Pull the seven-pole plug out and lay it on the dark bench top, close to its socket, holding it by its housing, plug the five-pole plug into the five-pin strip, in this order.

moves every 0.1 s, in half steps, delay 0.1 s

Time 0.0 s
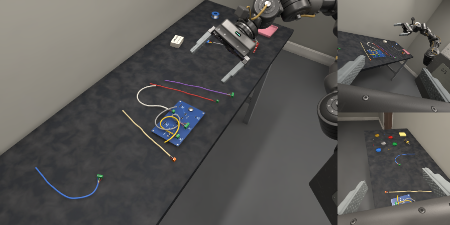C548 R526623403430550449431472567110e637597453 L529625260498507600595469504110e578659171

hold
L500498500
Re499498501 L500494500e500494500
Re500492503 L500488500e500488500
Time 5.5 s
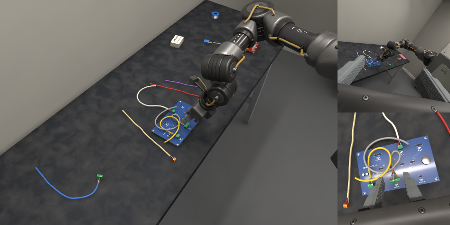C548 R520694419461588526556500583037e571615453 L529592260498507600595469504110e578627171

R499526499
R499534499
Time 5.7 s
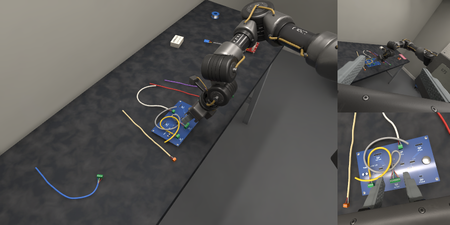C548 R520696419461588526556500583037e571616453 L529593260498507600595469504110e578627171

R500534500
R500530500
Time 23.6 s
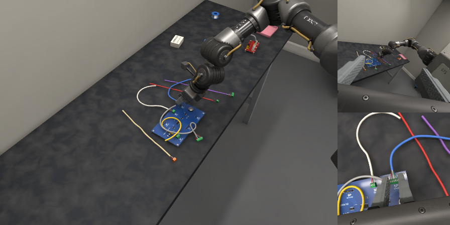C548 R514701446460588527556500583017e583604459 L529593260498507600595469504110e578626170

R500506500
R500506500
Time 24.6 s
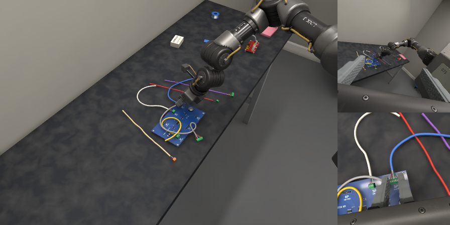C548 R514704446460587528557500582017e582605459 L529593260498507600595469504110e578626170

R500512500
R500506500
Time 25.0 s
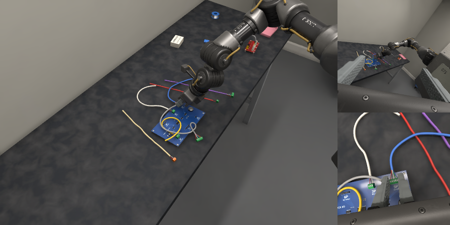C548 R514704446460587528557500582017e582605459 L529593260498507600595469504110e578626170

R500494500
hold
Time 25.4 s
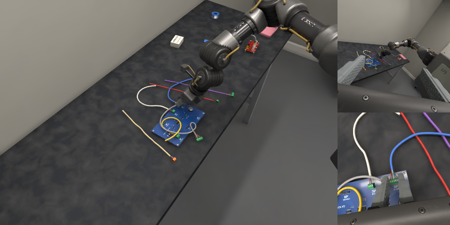C548 R514704446461588527557500582017e582605459 L528593260498507600595469504110e578626170

hold
R500496500501500501510
R500496500501500501505
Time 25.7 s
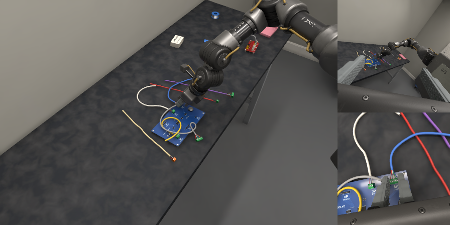C548 R514704446461588527557500582017e582605459 L528593260498507600595469504110e578626170

hold
hold
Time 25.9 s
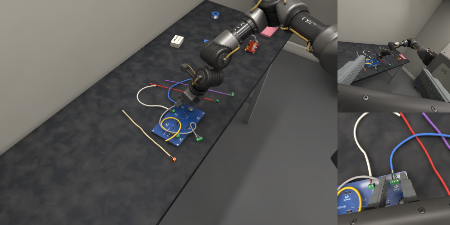C548 R514703446460588527557500582022e582605459 L529593260498507600595469504110e578626170

hold
R501494499
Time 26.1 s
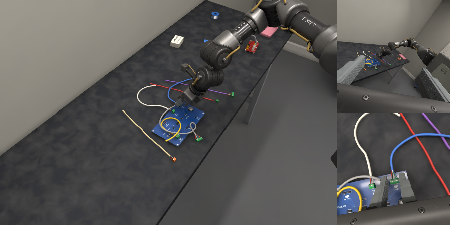C548 R514703446460587527557500582022e582605459 L529593260498507600595469504110e578626170

R503484500
R503474503
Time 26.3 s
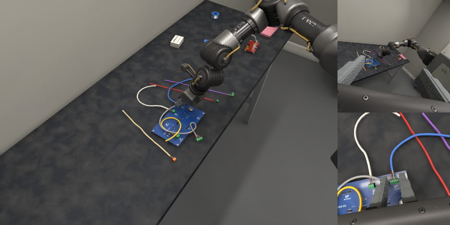C548 R514702446460588527557500582022e583604459 L528593260498507600595469504110e578626170

R505468509500500500509
R513458515
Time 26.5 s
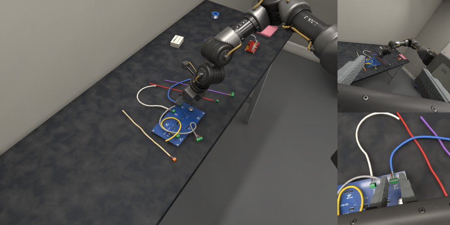C548 R514699446460587527557500582022e585603460 L529593260498507600595469504110e578626170

R523446523500500500531
R528438523
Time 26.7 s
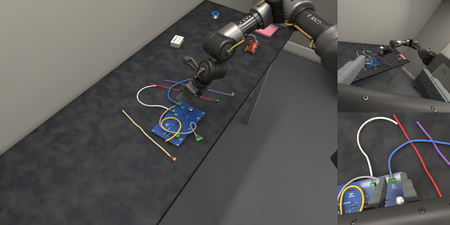C548 R517693449460588527557500582042e590602461 L528593260498507600595469504110e578626170

R527440516500500500518e553492512
R521454508
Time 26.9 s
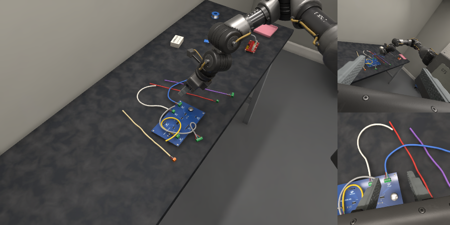C548 R519688450460587527557500582059e593601462 L529593260498507600595469504110e578626170

R512470505
R505488503
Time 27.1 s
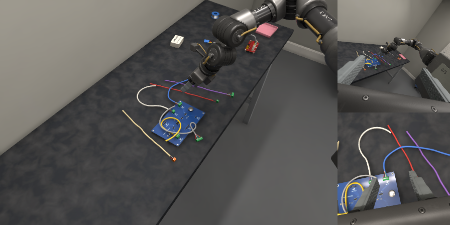C548 R521683451460587527556500583060e598600463 L529593260498507600595469504110e578626170

hold
hold
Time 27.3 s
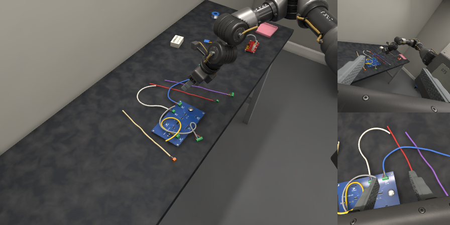C548 R521683451460588527557500582060e598600463 L528593260498507600595469504110e578626170

hold
hold
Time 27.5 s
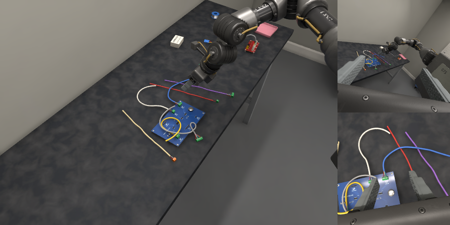C548 R521683451460588527557500582060e598600463 L529593260498507600595469504110e578626170

hold
hold
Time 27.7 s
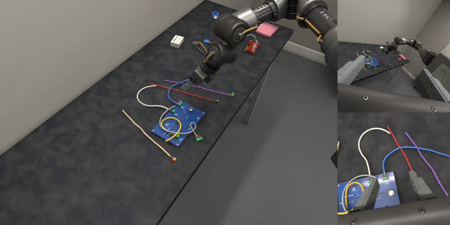C548 R521683451460588527557500582060e598600463 L529593260498507600595469504110e578626170

hold
hold
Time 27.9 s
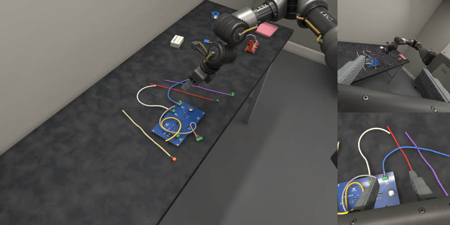C548 R521683451460588527557500582060e598600463 L529593260498507600595469504110e578626170

hold
hold
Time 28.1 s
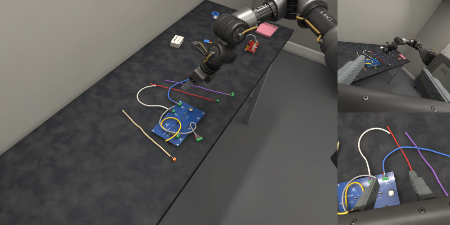C548 R521683451460588527557500582060e598600463 L529593260498507600595469504110e578626170

done
